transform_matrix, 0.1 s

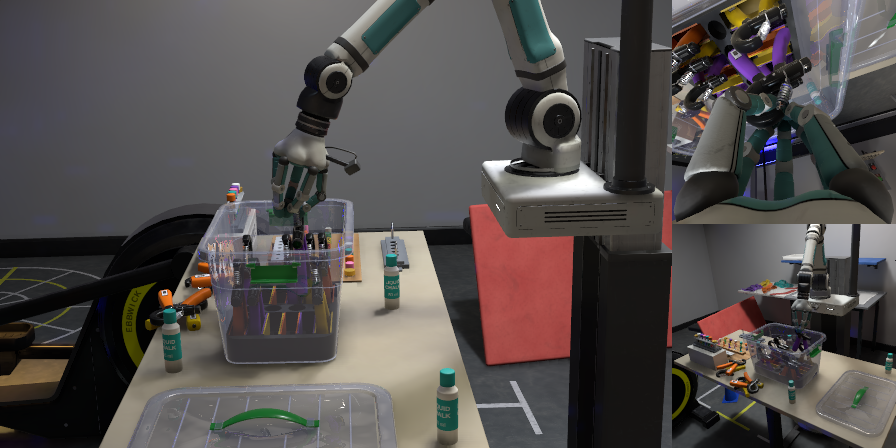R 562 157 277, 35 5 -94, 90 28 35, 14, tips 0 -26 146, 6 -4 146, 8 8 149, -4 7 151, -7 -5 149. Base. Camera 449 1919 718, 1 -97 -26, -100 0 -3
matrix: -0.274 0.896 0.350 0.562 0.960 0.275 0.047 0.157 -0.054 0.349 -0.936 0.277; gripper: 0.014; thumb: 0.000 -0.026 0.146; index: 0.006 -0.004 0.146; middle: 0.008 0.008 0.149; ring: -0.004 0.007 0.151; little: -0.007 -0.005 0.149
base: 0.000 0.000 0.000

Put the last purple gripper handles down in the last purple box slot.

matrix: -0.277 0.893 0.355 0.560 0.959 0.279 0.045 0.157 -0.059 0.353 -0.934 0.245; gripper: 0.000; thumb: 0.000 -0.024 0.145; index: 0.002 -0.001 0.143; middle: 0.000 0.001 0.144; ring: 0.001 -0.001 0.145; little: 0.000 0.000 0.145
